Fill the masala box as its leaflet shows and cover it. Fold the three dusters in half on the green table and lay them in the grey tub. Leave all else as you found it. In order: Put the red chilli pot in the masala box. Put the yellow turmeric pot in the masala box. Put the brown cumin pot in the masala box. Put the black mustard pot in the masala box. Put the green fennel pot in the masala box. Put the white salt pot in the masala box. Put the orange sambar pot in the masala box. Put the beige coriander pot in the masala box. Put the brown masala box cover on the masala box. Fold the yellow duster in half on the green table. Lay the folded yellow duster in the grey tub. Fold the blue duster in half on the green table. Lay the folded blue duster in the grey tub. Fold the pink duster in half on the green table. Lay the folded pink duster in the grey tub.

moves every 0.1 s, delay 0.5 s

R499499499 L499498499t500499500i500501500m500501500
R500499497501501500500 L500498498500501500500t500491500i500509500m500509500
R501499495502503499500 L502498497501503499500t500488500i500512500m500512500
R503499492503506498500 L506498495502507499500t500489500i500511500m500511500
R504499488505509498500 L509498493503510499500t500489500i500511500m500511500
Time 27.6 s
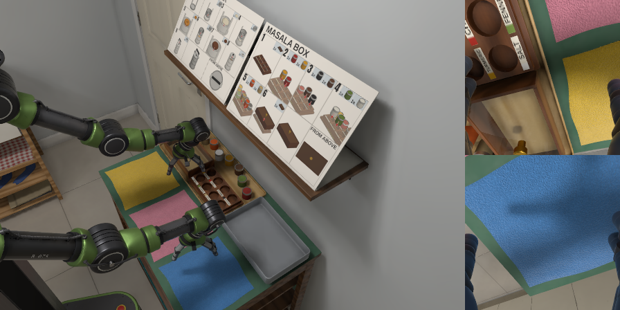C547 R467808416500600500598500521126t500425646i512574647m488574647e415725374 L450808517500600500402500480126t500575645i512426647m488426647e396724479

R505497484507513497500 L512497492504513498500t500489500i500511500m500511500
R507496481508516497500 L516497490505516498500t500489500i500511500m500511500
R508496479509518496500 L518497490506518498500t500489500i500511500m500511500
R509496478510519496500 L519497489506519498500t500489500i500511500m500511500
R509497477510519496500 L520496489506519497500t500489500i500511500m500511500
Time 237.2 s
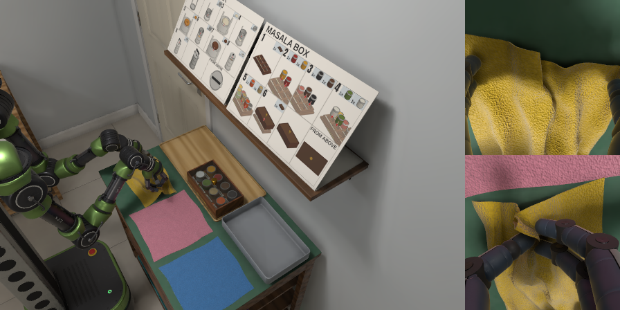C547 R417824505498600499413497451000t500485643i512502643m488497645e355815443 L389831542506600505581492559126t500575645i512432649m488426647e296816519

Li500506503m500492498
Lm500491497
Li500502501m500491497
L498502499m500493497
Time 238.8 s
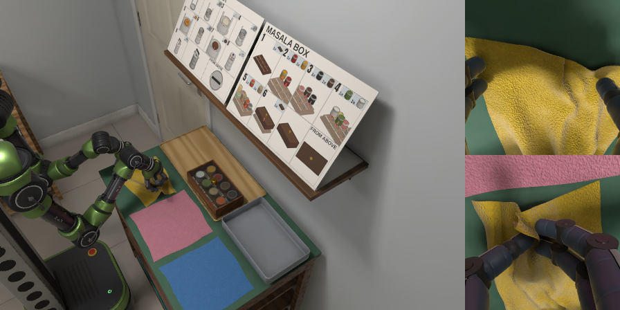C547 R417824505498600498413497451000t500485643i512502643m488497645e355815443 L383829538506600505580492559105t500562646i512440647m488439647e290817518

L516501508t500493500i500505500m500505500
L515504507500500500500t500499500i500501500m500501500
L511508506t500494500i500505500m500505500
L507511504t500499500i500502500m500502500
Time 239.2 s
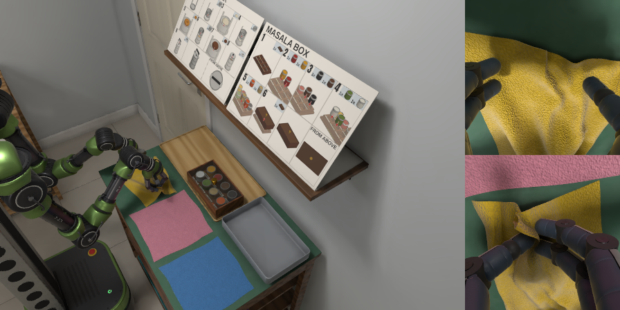C547 R417824505498600499413497451000t500485643i512502643m488497645e355815443 L387827541506600505581492559077t500547646i512454647m488453647e296816519

L503511502500500500500t500495500i500503500m500503500
L501510500t500500499i500499500m500501500
L500507500t500501500i500499500
L499504499t500502500i500499500
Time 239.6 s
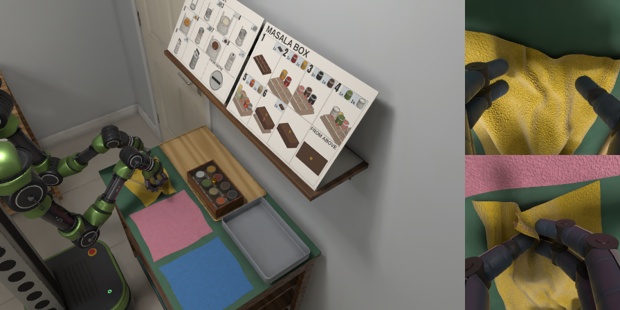C547 R417824505498600499413497451000t500485643i512502643m488497645e355815443 L392827543506600504581493559064t500541646i512460647m488460647e301815520

hold
hold
hold
hold
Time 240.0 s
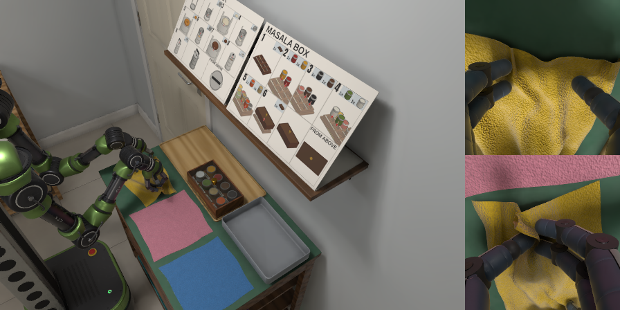C547 R417824505498600499413497451000t500485643i512502643m488497645e355815443 L394830545505600504581493559058t500537646i512463647m488462647e301815520

L499501500
L499502500
hold
L500502500
hold
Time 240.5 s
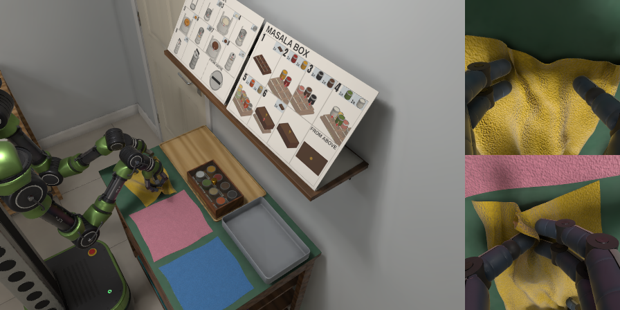C547 R417824505498600499413497451000t500485643i512502643m488497645e355815443 L394832544506600504581493559060t500539646i512462647m488462647e301815520

hold
L499502500500500500500i500501500
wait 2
Lt500496500i500504500m500504500
L501502501t500488500i500512500m500512500
L503502503t500488500
L506501504t500489500i500512500m500512500
L507501505i500507500m500505500
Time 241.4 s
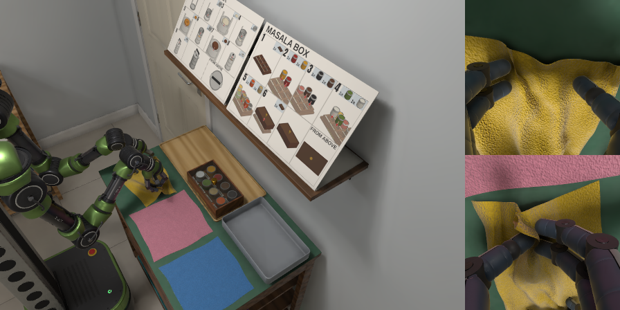C547 R417824505498600499413497451000t500485643i512502643m488497645e355815443 L394832544505600503581494559060t500539646i512462646m488462646e301815520

L508501505i500498500m500505500
L507501505t500498500i500502500m500502500
L507501505t500494498i500507499m500505499
L507501505t500499500i500501500m500501500
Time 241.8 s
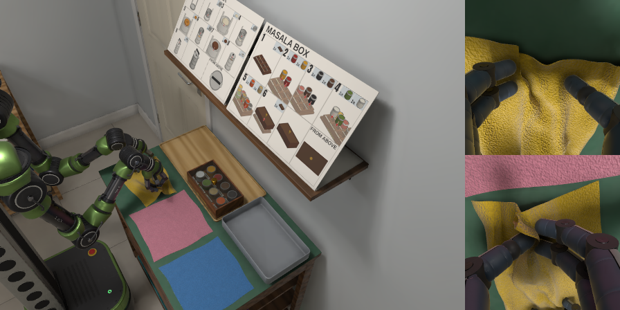C547 R417824505498600499413497451000t500485643i512502643m488497645e355815443 L395832545505600503581494559043t500529646i512468646m488469647e301815521

L506501505t500495499i500505500m500505499
L504501504t500503501i500500501m500502500
Lt500497499i500505499m500504499
Lt500492497i500510498m500507498
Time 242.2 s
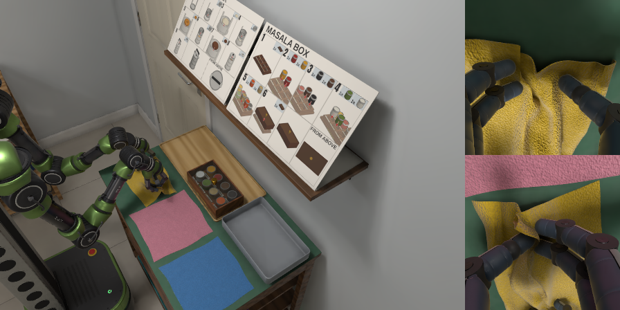C547 R417824505498600499413497451000t500485643i512502643m488497645e355815443 L397832546505600503581494559037t500524646i512466647m488473647e303815521

Lt500488495i500514497m500510497
Lt500505502i500502501m500499501
Lt500510503i500502501
L499499499500499500500i500502502
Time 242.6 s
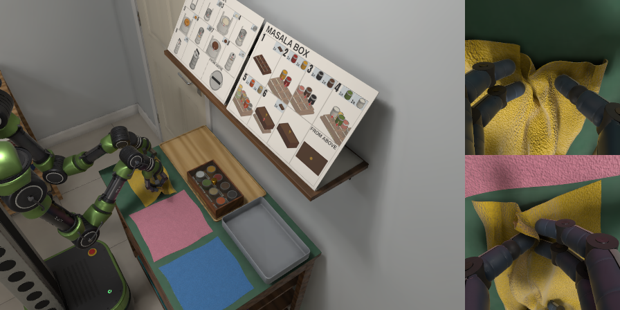C547 R417824505498600499413497451000t500485643i512502643m488497645e355815443 L399832548505600503581494559034t500521645i512465647m488476647e305814522

L499500499i500503501m500496501
Lm500496501
L500501500500500500500
hold
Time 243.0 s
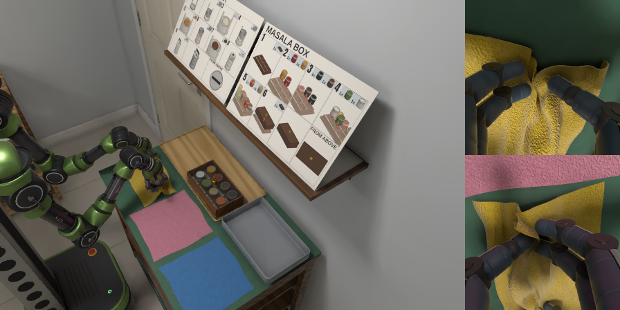C547 R417824505498600499413497451000t500485643i512502643m488497645e355815443 L399832548505600503581494559022t500517644i512475645m488481645e305814522

L500500500t500503500i500499500m500495500
L500498500m500494500
L499495499i500499500
L498494498499501501500i500499500m500496500
L496494497498501503500m500501500
L495496496497501504500i500499500
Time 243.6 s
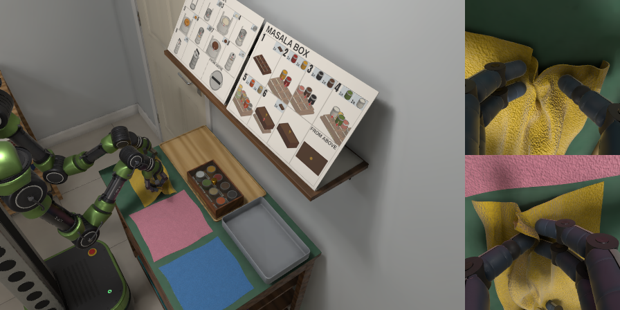C547 R417824505498600499413497451000t500485643i512502643m488497645e355815443 L399832548505600503580494559031t500524645i512476647m488477647e305814522

L495499496497500505500m500503500
L495502496497500504500
L496504497498500503500
L497504498
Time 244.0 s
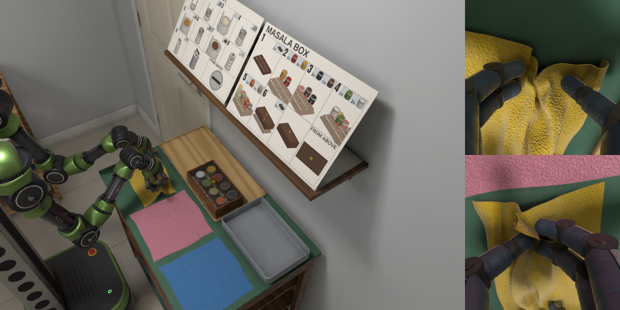C547 R417824505498600498413497451000t500485643i512502643m488497645e355815443 L399831548505600503580494559037t500527645i512475647m488471647e306814522

L498504499
hold
hold
hold
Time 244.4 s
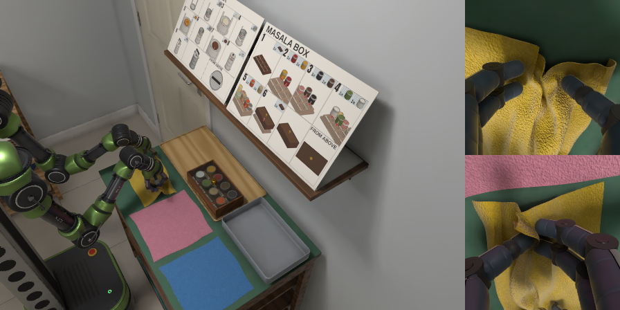C547 R417824505498600499413497451000t500485643i512502643m488497645e355815443 L398831547500600500581500559036t500527645i512474647m488474647e307813522

L499500499
L499502499
L499502499499499501500
L499503499
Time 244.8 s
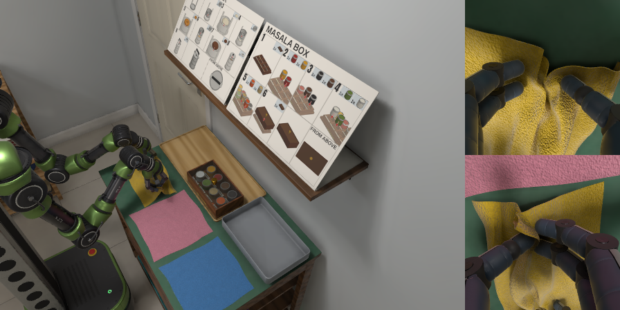C547 R417824505498600499413497451000t500485643i512502643m488497645e355815443 L397832546498600499581502559036t500527645i512474647m488474647e307814522

hold
hold
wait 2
Lt500496501i500505500m500505500
L499502499
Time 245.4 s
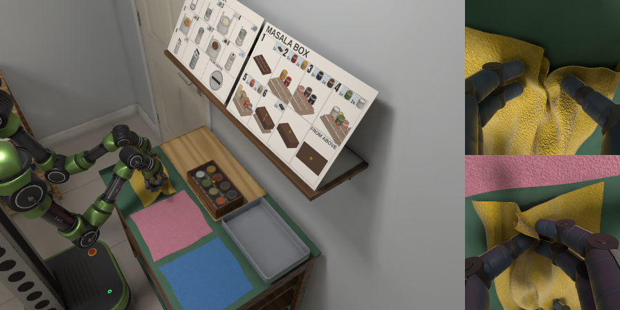C547 R417824505498600499413497451000t500485643i512502643m488497645e355815443 L397832546498600499580502559036t500527645i512474647m488474647e307813522

Lt500496500i500505500m500505500
Lt500500499i500505500m500505500
Li500505500m500505500
Lt500501500i500505500m500505500
Li500505500m500505500
Lt500501501i500506500m500505500
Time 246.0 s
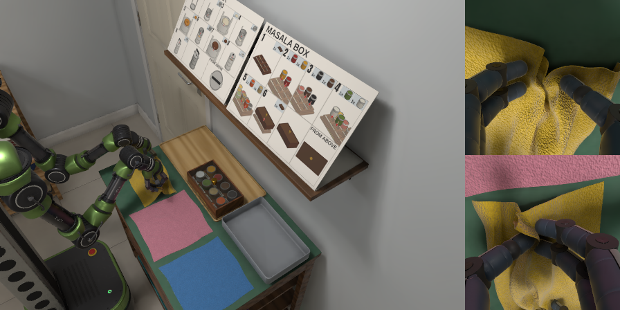C547 R417824505498600499413497451000t500485643i512502643m488497645e355815443 L397832546499600499580502560031t500526646i512478647m488478647e307813522

L499503499i500506500m500505500
Li500506500m500505500
Li500507499m500505500
L499502500500501500500i500504499m500505500
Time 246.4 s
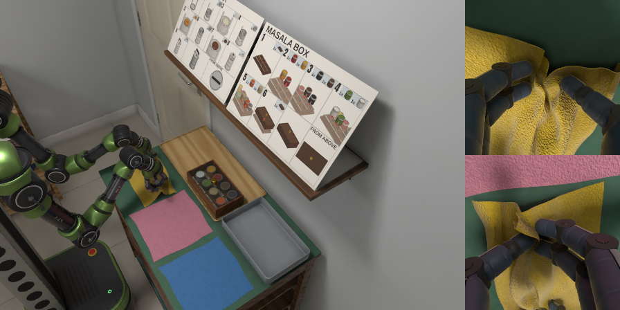C547 R417824505498600499413497451000t500485643i512502643m488497645e355815443 L397832546498600499580502560027t500527645i512482647m488483647e307813522

Li500502499m500506500
Lm500506500
L499502499m500506500
Lt500499500i500501500m500502499
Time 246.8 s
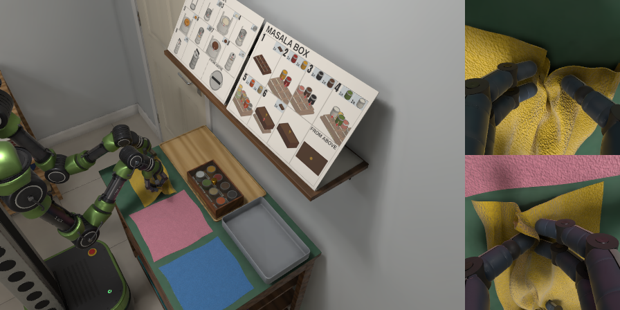C547 R417824505498600499413497451000t500485643i512502643m488497645e355815443 L397832546498600499580502560023t500527646i512486648m488489647e307813522

Lt500495499i500504499m500504498
Lt500492498i500506498m500506497
Lt500490498i500506498m500507497
Lt500492498
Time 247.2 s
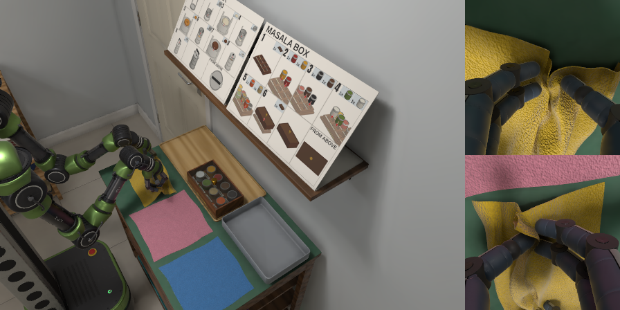C547 R417824505498600499413497451000t500485643i512502643m488497645e355815443 L397832546499600499581502559019t500527646i512489647m488493648e307814522

Lt500494498i500504499m500505498
Lt500495499m500504499
L499502500i500503499m500504499
hold
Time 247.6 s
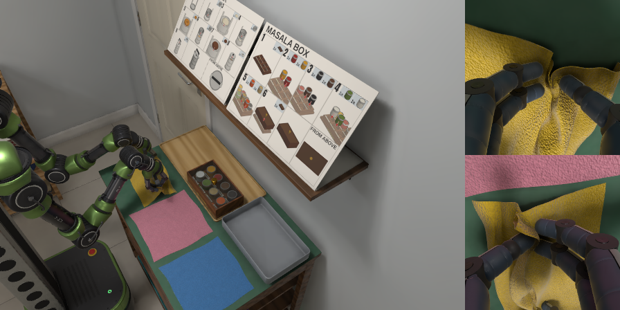C547 R417824505498600498413497451000t500485643i512502643m488497645e355815443 L397832546499600499581502559013t500524645i512493646m488496646e307814522

Lt500496499m500504499
L499502500i500503499
hold
hold
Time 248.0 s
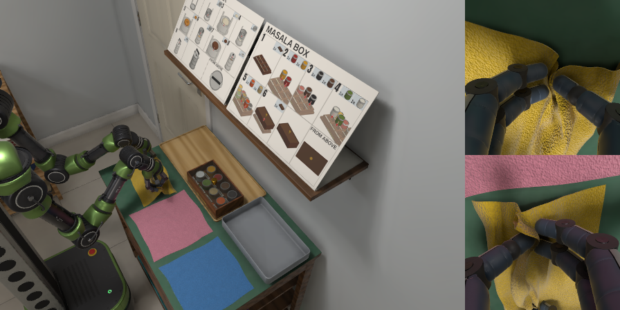C547 R417824505498600499413497451000t500485643i512502643m488497645e355815443 L397833546498600499581502559003t500519644i512496645m488500645e307814522

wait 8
L499500500
L499498500
L500496500
L500493500
L499490499t500496499
L497487498
L496487498
L496487498m500504498
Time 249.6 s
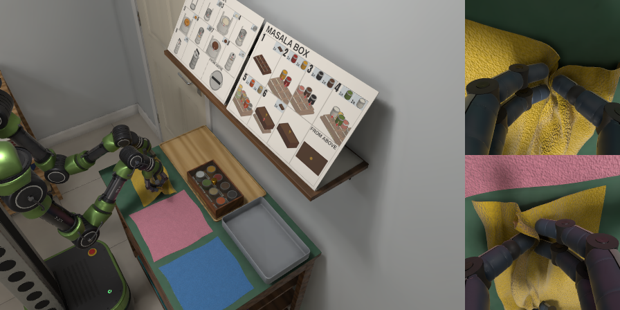C547 R417824505498600499413497451000t500485643i512502643m488497645e355815443 L397833546498600498581502559002t500518644i512497645m488501645e307814522

L496487498
L496487497
L496488498
L497490498i500503499
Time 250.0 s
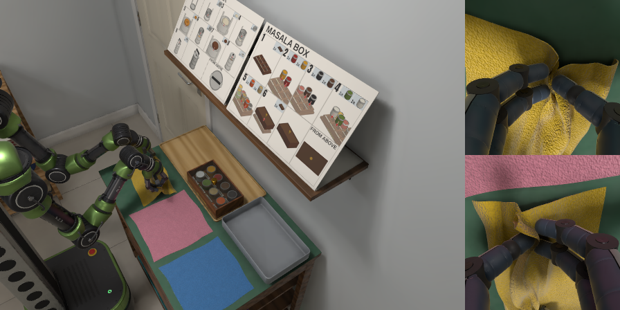C547 R417824505498600499413497451000t500485643i512502643m488497645e355815443 L397830546498600499581502559001t500518644i512497645m488501645e308813522

L498492499
hold
hold
hold
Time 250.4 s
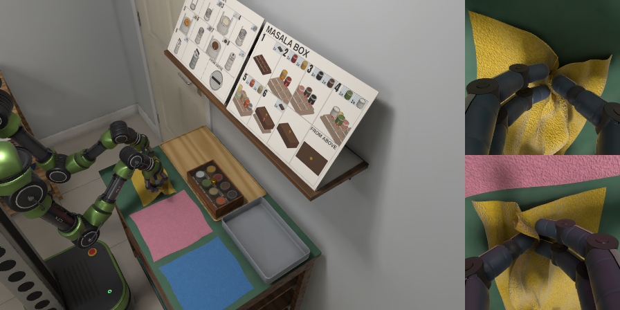C547 R417824505498600499413497451000t500485643i512502643m488497645e355815443 L396826545498600499581502559001t500518644i512497645m488501645e309813522

hold
R498497499 L497497499
R496494499500501499500 L496495499500499500500
R495491498 L494491498
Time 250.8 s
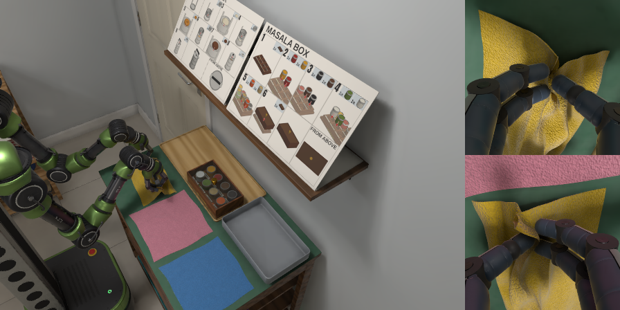C547 R417824505498600499413497451000t500485643i512502643m488497645e355815443 L395824545498600499581502559001t500518644i512498645m488501645e309813522

R493488498501501498500 L492488498501498499500
R492484497 L490484497
R490481496501501498500 L487481497502498498500
R489478496501502498500 L486479497
R489478496 L486478497501498498500
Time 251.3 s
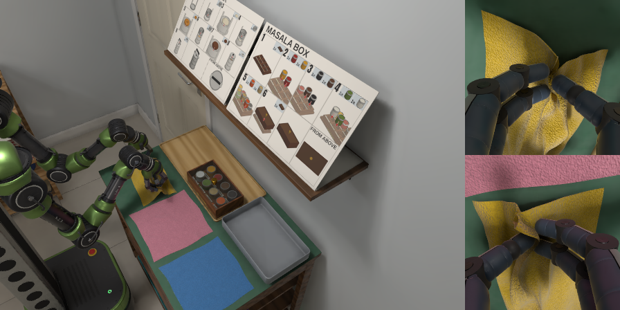C547 R416823505498600498413498451000t500485643i512502643m488497645e355815443 L395823545498600499580502559001t500518644i512498645m488501645e310813522

R489478496501502498500 L485478496501498498500
R488479496 L485478496501498498500
R488479496501502498500 L484479496501498498500
R487479495502502498500 L483479496502498498500
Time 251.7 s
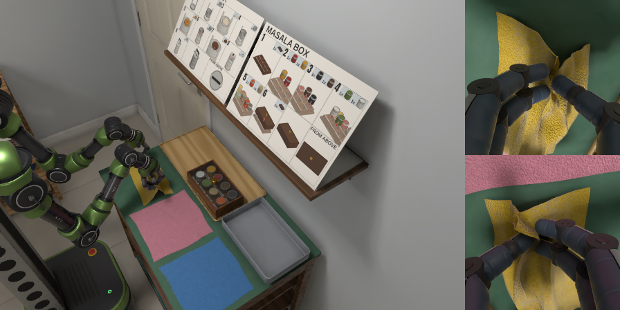C547 R414818504500600500412500452000t500485643i512502643m488497645e355815443 L392818544500600500579500561001t500518644i512498645m488501645e309813522

R486480495502502497500 L482480496502498498500
R485481494502502497500 L481481496502499497500
R484482495502501497500 L480482496502499497500
R484483494502501497500 L479483495502499497500
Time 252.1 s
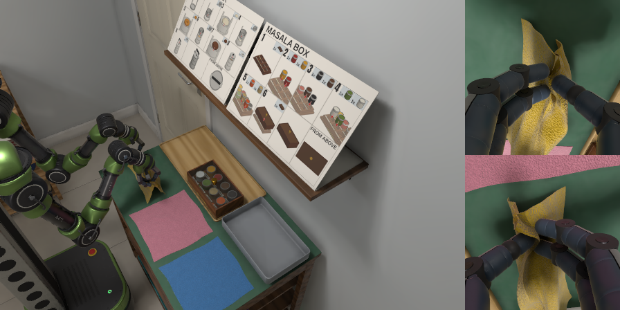C547 R411811503502600501411502454000t500485643i512502643m488497645e355815444 L388811543502600501578498562001t500518644i512498645m488501645e309813522

R485484494502501497500 L480485495502499497500
R487486495502501497500 L482486496502499497500
R489489495 L485489496
R490491496501501498500 L487490497501499498500t500496499
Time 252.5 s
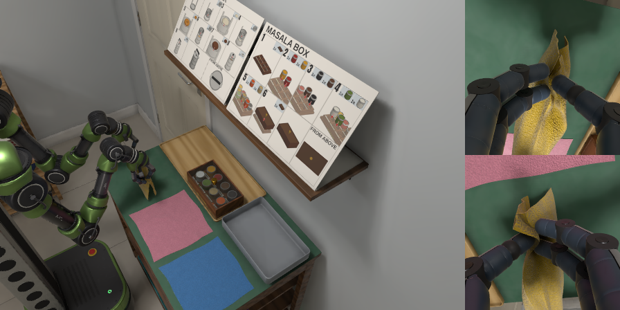C547 R407805501505600503411506456000t500485643i512502643m488497645e354815445 L382805542505600503577494564001t500518644i512498645m488501645e308813521

R492493497 L490492498
R494494497501501499500 L492494499501500499500
R496496498
L497498499
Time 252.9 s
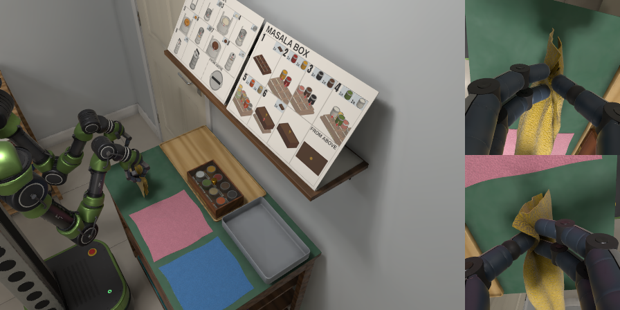C547 R403801500509599505410510457000t500485643i512501643m488497645e353815445 L377801541508600505576490564001t500518644i512498644m488501645e305814520

L498499499
hold
hold
hold
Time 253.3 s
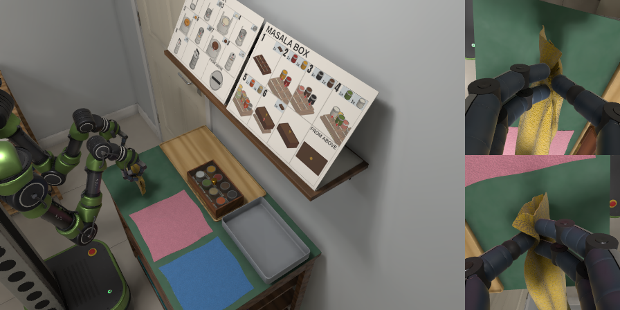C547 R400798499510599506410512458000t500485643i512501643m488497645e352815445 L374798540510599506576488564000t500517644i512498644m488501645e304814520

hold
hold
hold
hold
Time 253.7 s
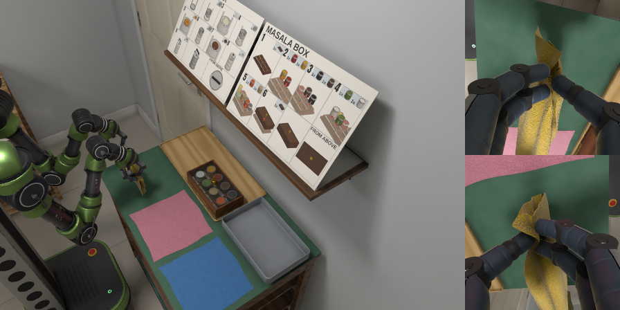C547 R400798499510599506410512458000t500485643i512501643m488497645e352815446 L373798540510599506576488564000t500517644i512498644m488501645e304815520

hold
hold
hold
hold
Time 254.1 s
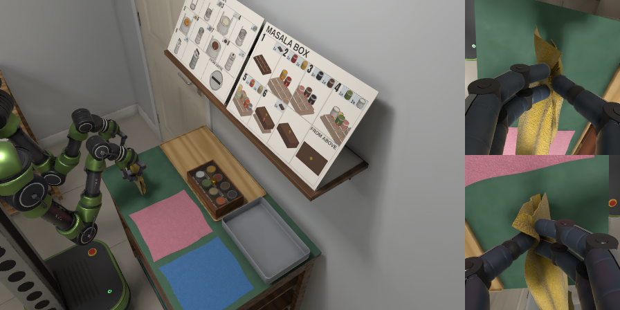C547 R400798499510599506410512458000t500485643i512501643m488497645e352815446 L373798540510599506576488564000t500517644i512498644m488501645e304815520

hold
hold
R500502500 L500502501
R502505501 L501505502
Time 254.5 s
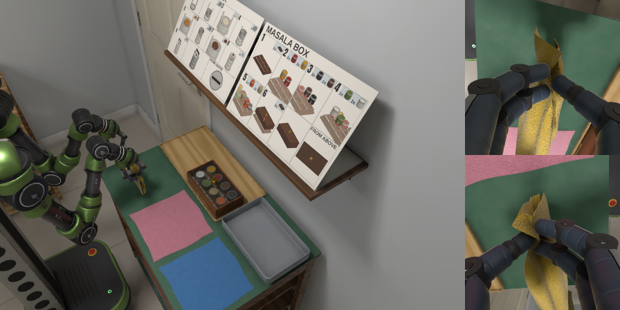C547 R400798499510599506410512458000t500485643i512501643m488497645e352815446 L373798540510599506576488564000t500517644i512498644m488501645e304815520

R504509502499499501500 L503509503500500501500
R506513503499498501500 L505513503499501502500
R509516505498497502500 L508516505
R511519506 L511519507499501502500
R513520508499498502500 L513520509499501502500
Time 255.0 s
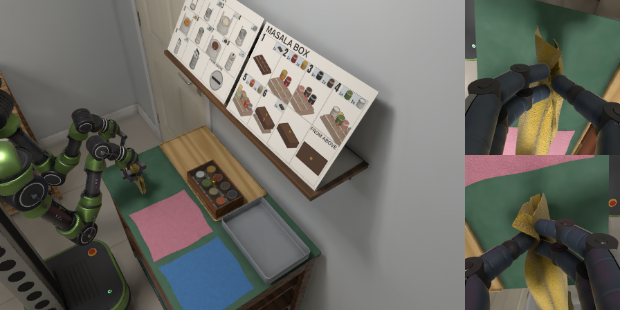C547 R400798499510599506410512458000t500485643i512501643m488497645e352815445 L373798540510599506576488564000t500517644i512498644m488501645e304815520

R515520509499499502500 L515520510499500502500
R516519510 L515519511499500502500
R517518511499500501500 L516519511
R517518511499500501500 L516518511499500501500
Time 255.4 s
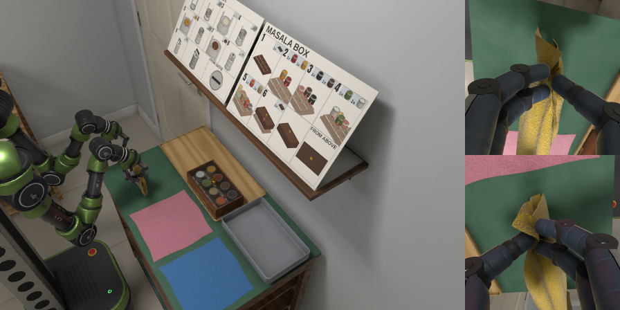C547 R402802500509599505411510456000t500485643i512501643m488497645e352815444 L375802541508599506576490564000t500517644i512498644m488501645e303815520

R518518511 L517518511499500501500
R518518511500500501500 L517518512499500501500
R517518511500500501500 L517518512499500501500
R517518511499500501500 L517518511499500501500
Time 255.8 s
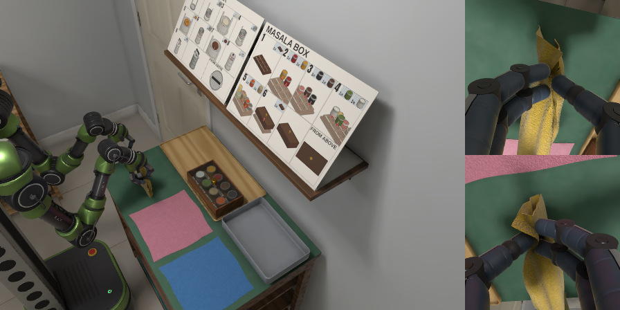C547 R406808503506600504411507454000t500485643i512501643m488497645e352815443 L380808544506600504577493563000t500517644i512498644m488501645e303815521

R517518511499500501500 L517518511
R517517510499500501500 L517518511499500501500
R517517510 L517518511499500501500
R517518510499500501500 L517518511
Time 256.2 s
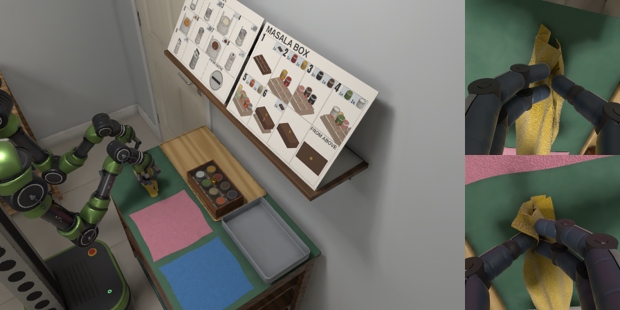C547 R412814506505600503411506454000t500485643i512501643m488497645e354815444 L385814547504600503577495563000t500517644i512498644m488501645e304814522

R517518511499500502500 L516517511500500501500
R516516510 L515517511500500501500
R515514509 L514515510499500501500
R512513507 L512513508
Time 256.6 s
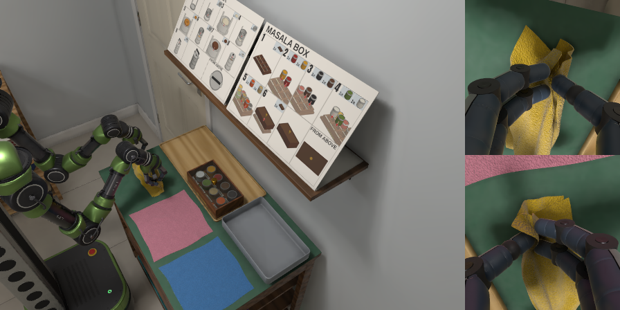C547 R417820510503600501411503454000t500485643i512501643m488497645e356814446 L390820551503600502577497563000t500517644i512498644m488501645e306814523

R509511506500500500500 L509510506
R507508504 L506508505500500500500
R505506503 L504506504
L502504502
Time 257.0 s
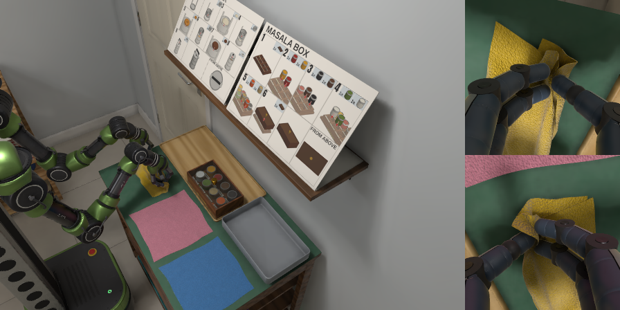C547 R423826514501600500411501454000t500485643i512501643m488497645e359813448 L396826554501600501577499563000t500517644i512498644m488501645e309813524

L501502501
R500500500500501500500
R499500499
hold
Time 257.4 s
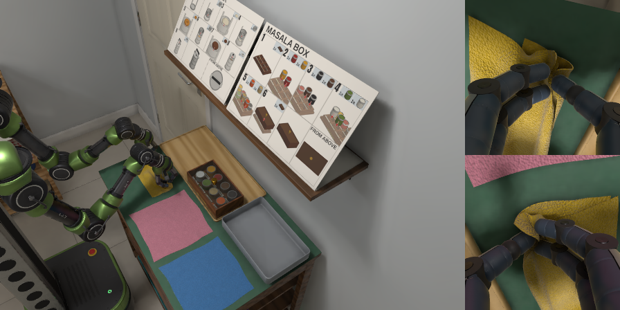C547 R426829516501600500411500454000t500485643i512501643m488497645e360813449 L399830557500600500577500563000t500517644i512498644m488501645e310812526

R499500499500500500500
hold
hold
hold
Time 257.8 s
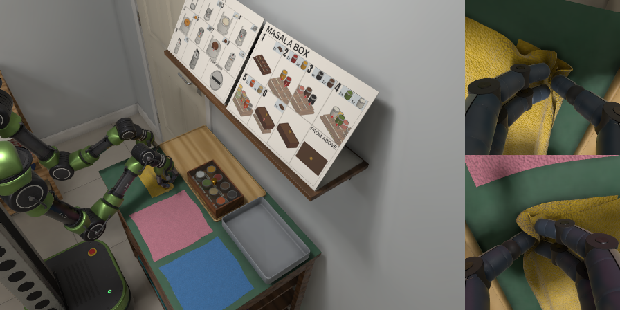C547 R427830516501600500411501454000t500485643i512501643m488497645e360813449 L400831557500600500577500563000t500517644i512498644m488501645e311812526

R498496498 L498496499
R496493497 L496493498500499500500
R494488496 L493488496
R492485495500501499500 L491484495501499500500
R489480493 L489480493501499499500
R487476492501502499500 L487476492501499499500
R486473491501502499500 L486474491501498499500
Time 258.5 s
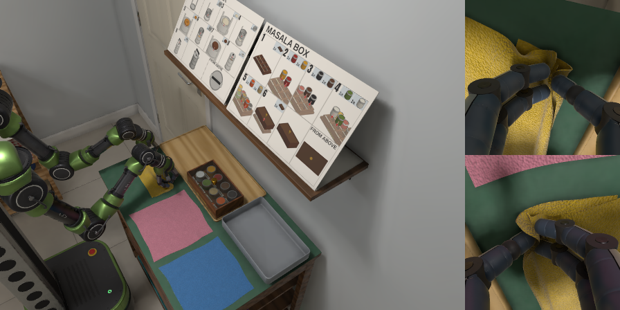C547 R427830516500600500411500454000t500485643i512501643m488497645e360813449 L400831557500600500577500563000t500517644i512498644m488501645e311812526

R486472490501502499500 L485472490501498499500
R486472490 L485472490501498499500
R485472490500501499500 L485472490
R484473490501502499500 L485473490501498499500
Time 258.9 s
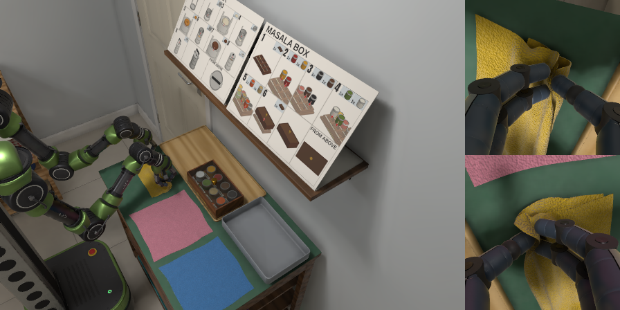C547 R425826515501600500411501455000t500485643i512501643m488497645e360813449 L398826556501600501577499564000t500517644i512498644m488501645e310812525

R483474489 L484473490
R482475488501502499500 L482475489501498499500
R481477487 L480477487
R479480486500501499500 L478480486500499499500
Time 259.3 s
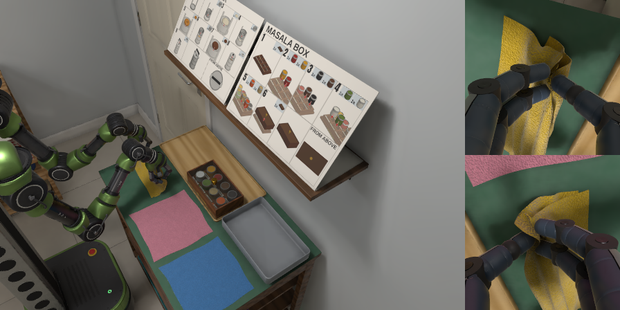C547 R421818512502600502410503456000t500485643i512501643m488497645e359813449 L394818553502600502576497565000t500517644i512498644m488501645e310812524

R477483485 L477482485
R475486484500500499500 L475486484
R474488483 L474488484
R473491482 L473491483501500500500
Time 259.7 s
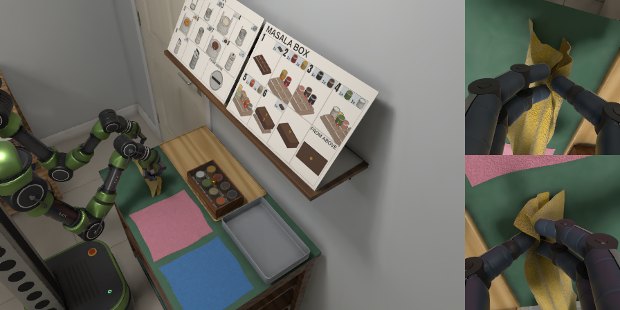C547 R416810509503600503409504458000t500485643i512501643m488497645e359813450 L389810550504600503574495567000t500517644i512498644m488501645e311812524

R473492482 L473492483
R473493482 L473493483
R473495483500501500500 L473495483
R476503485 L476503485500500499500
